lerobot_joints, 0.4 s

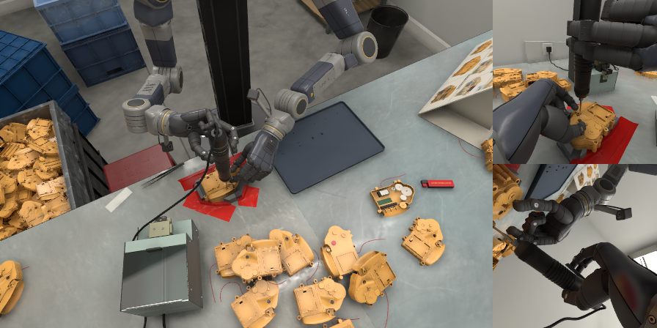R joints 55 9 -36 106 92 -70 -162, 517 -152 189, 96 28 11, -28 96 -2, 39, tips 17 21 124, 24 75 126, 6 74 126, -11 43 57, -22 41 52. L joints 28 43 -87 88 24 -20 65, 504 -131 55, 5 -75 -66, -91 24 -34, 12, tips 16 -28 124, 15 -67 125, 6 -43 74, -10 -41 67, -21 -39 60. Torso joints 488. Base. Camera 883 -178 738, -50 11 -86, 28 96 -4
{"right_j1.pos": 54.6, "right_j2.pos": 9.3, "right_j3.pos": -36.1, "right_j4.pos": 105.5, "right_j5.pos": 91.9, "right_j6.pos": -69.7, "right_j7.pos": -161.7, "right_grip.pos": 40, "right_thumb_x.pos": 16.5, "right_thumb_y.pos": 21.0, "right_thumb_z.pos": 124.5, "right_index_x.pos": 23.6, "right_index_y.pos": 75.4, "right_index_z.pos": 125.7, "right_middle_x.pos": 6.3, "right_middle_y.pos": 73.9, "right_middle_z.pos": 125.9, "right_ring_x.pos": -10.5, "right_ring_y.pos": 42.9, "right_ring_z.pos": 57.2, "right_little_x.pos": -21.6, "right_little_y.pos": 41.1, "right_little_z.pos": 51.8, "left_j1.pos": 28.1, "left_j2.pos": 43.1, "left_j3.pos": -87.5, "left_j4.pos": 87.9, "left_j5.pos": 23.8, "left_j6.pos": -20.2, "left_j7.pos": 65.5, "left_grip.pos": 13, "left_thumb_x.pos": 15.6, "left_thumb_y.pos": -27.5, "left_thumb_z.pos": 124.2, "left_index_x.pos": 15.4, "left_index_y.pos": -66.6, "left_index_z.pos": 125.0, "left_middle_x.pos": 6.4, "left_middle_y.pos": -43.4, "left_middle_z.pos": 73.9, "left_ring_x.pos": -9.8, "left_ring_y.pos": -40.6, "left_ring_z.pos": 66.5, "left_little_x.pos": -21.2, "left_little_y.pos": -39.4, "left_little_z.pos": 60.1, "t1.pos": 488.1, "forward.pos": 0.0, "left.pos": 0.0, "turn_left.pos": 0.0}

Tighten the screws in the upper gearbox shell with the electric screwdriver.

{"right_j1.pos": 54.1, "right_j2.pos": 9.7, "right_j3.pos": -36.3, "right_j4.pos": 105.1, "right_j5.pos": 91.9, "right_j6.pos": -69.0, "right_j7.pos": -161.8, "right_grip.pos": 24, "right_thumb_x.pos": 14.9, "right_thumb_y.pos": 30.9, "right_thumb_z.pos": 122.6, "right_index_x.pos": 23.3, "right_index_y.pos": 71.2, "right_index_z.pos": 125.3, "right_middle_x.pos": 5.8, "right_middle_y.pos": 68.0, "right_middle_z.pos": 124.3, "right_ring_x.pos": -10.2, "right_ring_y.pos": 43.1, "right_ring_z.pos": 56.4, "right_little_x.pos": -21.8, "right_little_y.pos": 41.9, "right_little_z.pos": 51.2, "left_j1.pos": 27.9, "left_j2.pos": 42.8, "left_j3.pos": -87.5, "left_j4.pos": 87.4, "left_j5.pos": 23.4, "left_j6.pos": -20.1, "left_j7.pos": 65.4, "left_grip.pos": 19, "left_thumb_x.pos": 10.3, "left_thumb_y.pos": -21.4, "left_thumb_z.pos": 125.0, "left_index_x.pos": 15.0, "left_index_y.pos": -66.4, "left_index_z.pos": 125.8, "left_middle_x.pos": 6.5, "left_middle_y.pos": -43.3, "left_middle_z.pos": 74.0, "left_ring_x.pos": -9.9, "left_ring_y.pos": -40.8, "left_ring_z.pos": 66.4, "left_little_x.pos": -21.1, "left_little_y.pos": -39.4, "left_little_z.pos": 60.1, "t1.pos": 488.0, "forward.pos": -0.1, "left.pos": 0.0, "turn_left.pos": 0.0}
